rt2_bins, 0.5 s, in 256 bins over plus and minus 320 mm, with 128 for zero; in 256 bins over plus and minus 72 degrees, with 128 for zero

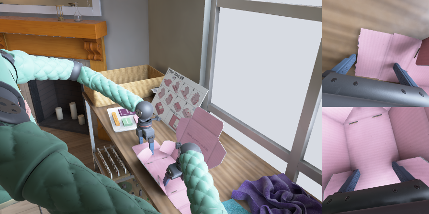R 643 -101 18, 1 43 -90, 100 -2 0, 92. L 639 170 18, 0 -3 -100, -2 -100 3, 107. Base. Camera 158 -824 796, 44 78 -45, 87 -50 0

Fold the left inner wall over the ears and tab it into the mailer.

0 128 128 128 128 128 128 41 128 126 132 115 128 128 6 128 128 128
